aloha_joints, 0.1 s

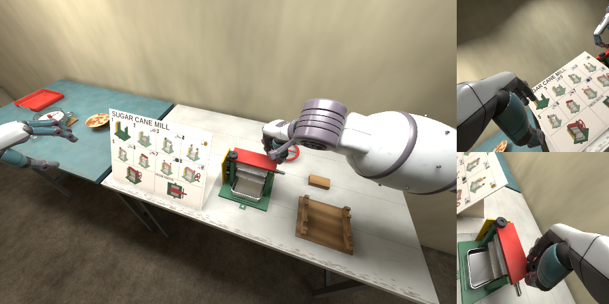R joints 77 56 -64 136 40 -85 49, 573 -155 208, 8 -17 -98, 94 35 2, 25, tips 20 32 154, 33 76 155, 9 78 154. L joints 106 107 -102 117 151 -22 -73, 539 500 263, 45 -29 -85, -72 45 -53, 71, tips 21 -12 153, 34 -104 155, 9 -104 154. Torso joints 508. Base. Head 0 48. Camera 175 0 657, 67 0 -74, 0 -100 0
[1.855, 1.869, -1.779, 2.047, 2.629, -0.383, -1.272, 0.60, 0.021, -0.012, 0.153, 0.034, -0.104, 0.155, 0.009, -0.104, 0.154, 1.336, 0.976, -1.123, 2.373, 0.698, -1.479, 0.849, 0.21, 0.020, 0.032, 0.154, 0.033, 0.076, 0.155, 0.009, 0.078, 0.154, 0.508, 0.000, 0.000, 0.000, 0.000, 0.835]

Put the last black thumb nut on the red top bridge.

[1.855, 1.869, -1.780, 2.047, 2.628, -0.382, -1.272, 0.60, 0.021, -0.012, 0.153, 0.034, -0.104, 0.155, 0.009, -0.104, 0.154, 1.336, 0.976, -1.123, 2.373, 0.699, -1.479, 0.849, 0.34, 0.021, 0.025, 0.153, 0.033, 0.089, 0.154, 0.009, 0.089, 0.154, 0.508, 0.000, 0.000, 0.000, -0.001, 0.835]
